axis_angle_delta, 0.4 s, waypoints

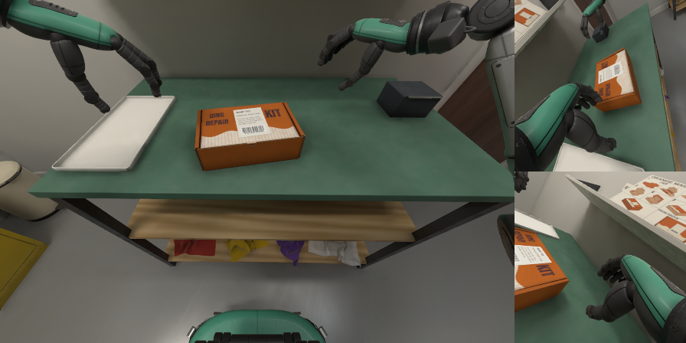R 651 -179 988, 35 36 -86, 61 61 50, 59, tips 15 10 125, 21 84 125, 4 84 126, -13 85 122, -27 87 109. L 519 232 995, 4 -8 -100, -50 86 -9, 75, tips 15 -2 124, 21 -91 125, 4 -92 126, -13 -92 122, -27 -92 108. Base. Head 0 33. Camera 216 0 1147, 64 0 -77, 0 -100 0

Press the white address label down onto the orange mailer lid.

done
